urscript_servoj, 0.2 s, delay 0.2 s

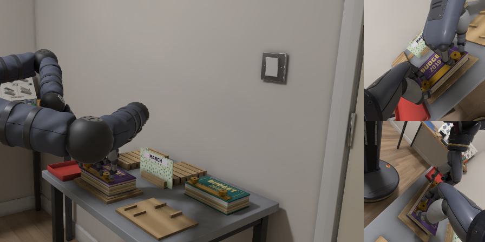R joints 80 43 -85 96 115 -72 -66, 471 -112 77, 0 0 -100, -38 92 0, 17, tips 17 24 124, 16 68 125, 7 44 64, -10 42 58, -22 41 53. L joints 101 19 -111 122 53 -79 110, 449 5 76, -1 0 -100, -100 2 1, 16, tips 16 -25 124, 15 -68 125, 6 -44 65, -10 -42 58, -21 -40 53. Torso joints 603. Base. Camera 103 -1150 482, 50 84 -21, 86 -51 4
servoj([1.3893, 0.7544, -1.4762, 1.6786, 2.0125, -1.2510, -1.1457]) # right
rq_move(211) # right
set_thumb([0.017, 0.024, 0.124]) # right
set_index([0.016, 0.068, 0.125]) # right
set_middle([0.007, 0.044, 0.064]) # right
set_ring([-0.010, 0.042, 0.058]) # right
set_little([-0.022, 0.041, 0.053]) # right
servoj([1.7662, 0.3262, -1.9349, 2.1280, 0.9337, -1.3864, 1.9192]) # left
rq_move(213) # left
set_thumb([0.016, -0.025, 0.124]) # left
set_index([0.015, -0.068, 0.125]) # left
set_middle([0.006, -0.044, 0.065]) # left
set_ring([-0.010, -0.042, 0.058]) # left
set_little([-0.021, -0.040, 0.053]) # left
set_torso([0.603])
set_base([0.000, 0.000, 0.0000])

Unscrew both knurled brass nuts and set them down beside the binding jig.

servoj([1.4377, 0.9277, -1.5759, 1.9853, 1.5896, -0.8616, -0.2305]) # right
rq_move(207) # right
set_thumb([0.016, 0.024, 0.124]) # right
set_index([0.016, 0.069, 0.125]) # right
set_middle([0.006, 0.043, 0.073]) # right
set_ring([-0.010, 0.039, 0.064]) # right
set_little([-0.021, 0.039, 0.059]) # right
servoj([1.8374, 0.5172, -2.0381, 2.1261, 0.9636, -0.7984, 1.1637]) # left
rq_move(206) # left
set_thumb([0.015, -0.024, 0.125]) # left
set_index([0.015, -0.069, 0.125]) # left
set_middle([0.006, -0.044, 0.072]) # left
set_ring([-0.010, -0.041, 0.064]) # left
set_little([-0.021, -0.039, 0.058]) # left
set_base([0.000, 0.000, -0.0004])
